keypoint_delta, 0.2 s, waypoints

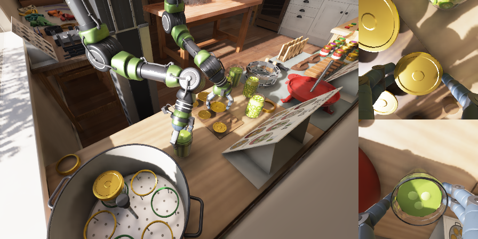R 1 527 392, 0 100 0, 50 0 87, 76, tips 0 -46 145, 12 47 147, -12 47 147. L 201 604 659, -1 100 1, 98 1 -18, 81, tips 0 50 146, 12 -48 147, -12 -48 147. Base. Camera 641, -1 73 68, 100 2 0

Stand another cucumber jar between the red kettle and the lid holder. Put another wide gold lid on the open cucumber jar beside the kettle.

R500511500508499513493499488t500533494i500471496m500472496 L500500500495500501504500500t500498500i500501500m500502500 B500500500
